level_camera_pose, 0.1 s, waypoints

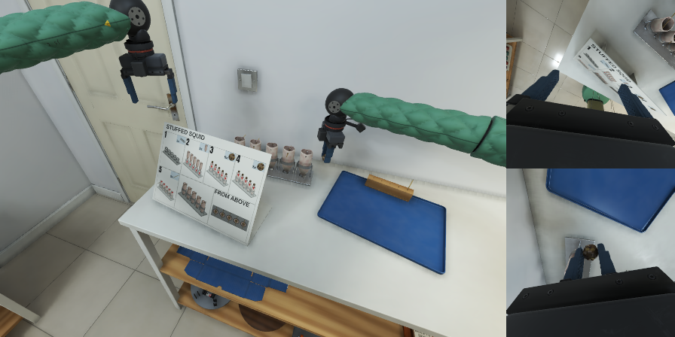R 271 489 666, 0 100 0, 1 0 -100, 26. L -298 262 655, 0 100 0, 100 0 0, 110. Base. Camera 636, 0 63 77, 100 0 0
R568622417500600500501500400026 L425565414500600500600500500110 B500500500

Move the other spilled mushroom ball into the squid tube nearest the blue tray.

R558615426500600500471500404025 L425566414500600500600500500110
